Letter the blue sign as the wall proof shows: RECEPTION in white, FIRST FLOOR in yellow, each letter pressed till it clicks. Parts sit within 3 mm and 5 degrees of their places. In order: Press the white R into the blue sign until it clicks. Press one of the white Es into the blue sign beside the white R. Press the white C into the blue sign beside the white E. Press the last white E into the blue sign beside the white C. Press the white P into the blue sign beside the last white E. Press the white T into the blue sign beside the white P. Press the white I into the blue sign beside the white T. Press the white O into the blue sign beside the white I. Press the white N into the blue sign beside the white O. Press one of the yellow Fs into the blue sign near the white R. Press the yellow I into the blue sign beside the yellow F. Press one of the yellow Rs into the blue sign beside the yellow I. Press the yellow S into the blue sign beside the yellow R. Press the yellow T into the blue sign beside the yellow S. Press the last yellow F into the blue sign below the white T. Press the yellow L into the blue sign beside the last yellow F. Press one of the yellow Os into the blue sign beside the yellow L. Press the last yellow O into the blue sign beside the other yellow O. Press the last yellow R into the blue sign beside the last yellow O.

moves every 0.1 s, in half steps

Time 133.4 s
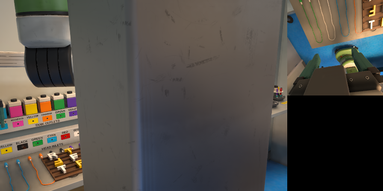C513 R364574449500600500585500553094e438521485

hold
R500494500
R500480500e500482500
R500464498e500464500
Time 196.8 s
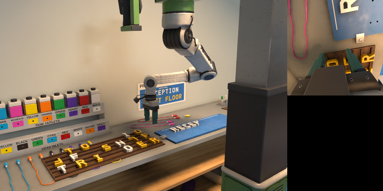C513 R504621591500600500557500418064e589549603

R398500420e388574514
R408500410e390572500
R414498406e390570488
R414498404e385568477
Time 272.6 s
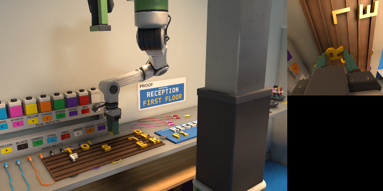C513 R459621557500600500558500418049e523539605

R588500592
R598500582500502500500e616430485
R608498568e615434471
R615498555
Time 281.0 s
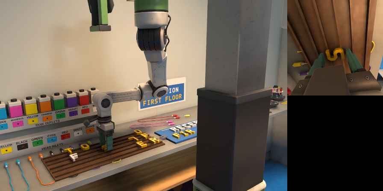C513 R450634537500600500558500418064e518568585

R500506500500500500460
R500502498500500500460
hold
R500498500500500500460
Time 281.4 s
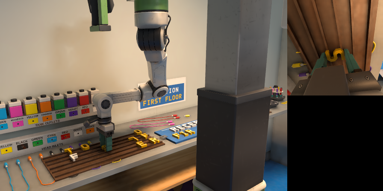C513 R450634537500600500558500418050e518568585

R500498500500500500460
R500496500500500500490e504504496
R500482500500500500490e502500498
R502466504500500500490e502494506
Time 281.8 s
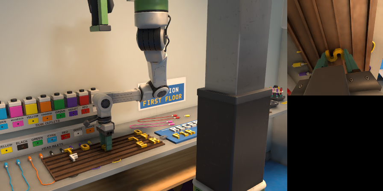C513 R450633537500600500558500418049e518568585

R507448524e510480520
R515440548e527466529
R534454575e557448535
R550474597e583436532
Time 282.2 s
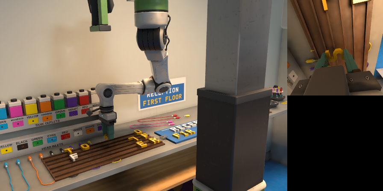C513 R454622547500600500558500418049e524561591

R566490603e601430524
R578498596e606428510
R590500586e610428496
R598500578e610426484
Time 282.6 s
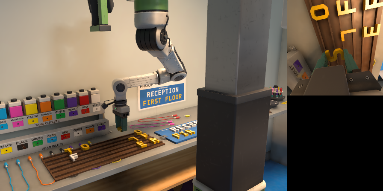C513 R470621568500600500558500418049e547545593

R605500566500502500500e607428470
R613498553e605424460
R619498539e599428448
R621500529e593428440
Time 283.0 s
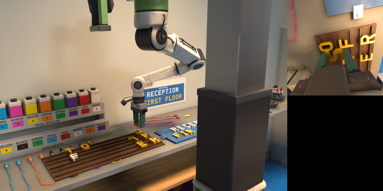C513 R494621580500600500557500418049e570529585

R623500523e581428436
R625500521e573428432
R624500519e563428433
R622498519e552436431
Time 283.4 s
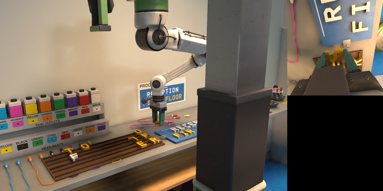C513 R521621585500600500557500418049e587514570

R623498521e552462411
R623500521e548486399
R624500519e538492403
R622500519502502498500e530506403
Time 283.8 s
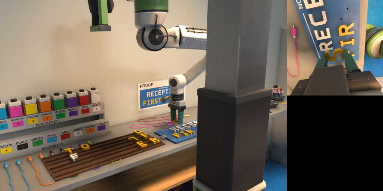C513 R548621589500600499557500418049e597508550

R616500519e518508426
R604508516500500500500e511502452
R576522512e503522470
R546538507e499550470
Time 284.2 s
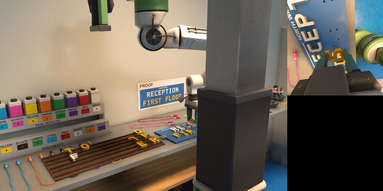C513 R570623593500600500556500417049e600511538

R520540504e496548484
R506530502e496528498
R500514500
hold
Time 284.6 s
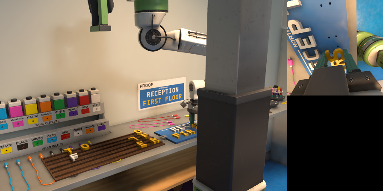C513 R572630594500600500556500417049e599518536

hold
R498500500
R498502500
R500512500
R500520500
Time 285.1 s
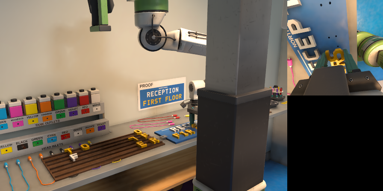C513 R572631594500600500556500417049e599519536

R498520500
R498516500
R500512500
R500512500
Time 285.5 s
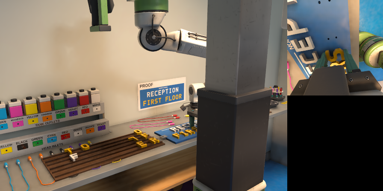C513 R572634594500600500556500417049e598521537

R500512500
R500516500
R500518500
R500524500
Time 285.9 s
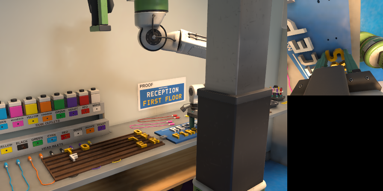C513 R572636594500600500556500417049e598522537

R500528500e494530492
Re494536484
R498514500e496528480
R498500500e498516484
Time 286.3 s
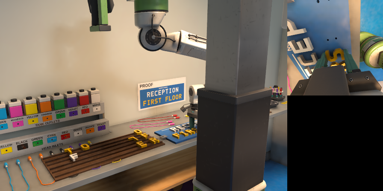C513 R572636593500600500556500417049e597525535

R498496500e500504490
hold
hold
R500496500500500500515
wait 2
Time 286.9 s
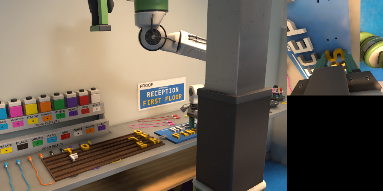C513 R572636593500600500556500417049e597526534

hold
hold
hold
R500500500
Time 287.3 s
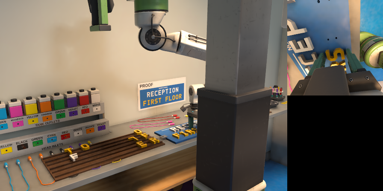C513 R572635594500600500556500417064e597526534

hold
R500490500
R500472500
R486452496
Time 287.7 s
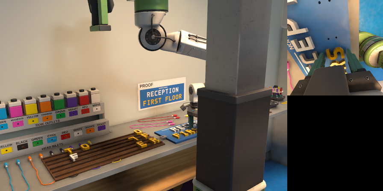C513 R572633594500600500556500417064e598524533

R460436493
R428440490e506470506
R396462484e498494522
R375484479e491518538
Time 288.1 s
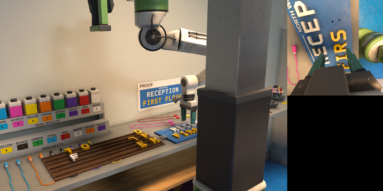C513 R557621591500600500556500417064e599518535

R371494479e483534550
R371500479500498500500e477544559
R371500479e467554565
R369500479e459564567
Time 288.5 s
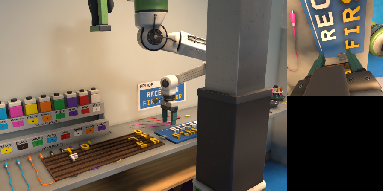C513 R530621586500600500557500418064e594527548

R369500479e450570571
R371500479e436572575
R371500479e424576574
R371500475e414576570
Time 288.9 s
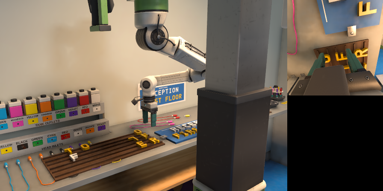C513 R501621582500600500557500418064e580543564

R375500465e405574560
R379498453e399574548
R383500443e395572536
R387500437e389572524
